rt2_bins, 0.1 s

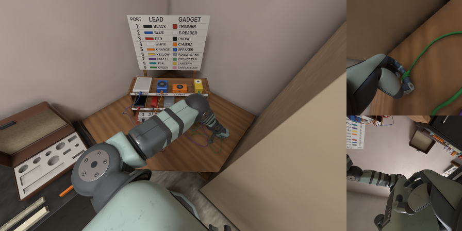R 151 -53 982, 33 26 91, -35 93 -14, 14, tips 15 21 91, 14 58 92, 6 36 62, -9 34 55. L 602 52 798, 19 13 -97, -56 83 0, 3, tips 15 -27 89, 16 -49 90, 5 -37 59, -8 -34 53. Base. Head 39 52. Camera 112 47 1510, 48 40 -78, 64 -77 0

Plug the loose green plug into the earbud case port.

0 128 128 128 128 128 128 211 128 128 128 128 128 128 128 128 128 128 128 128 128 128 128 128 128 128 253 128 128 128 128 129 128 128 128 127 128 128 127 128 128 128 128 128
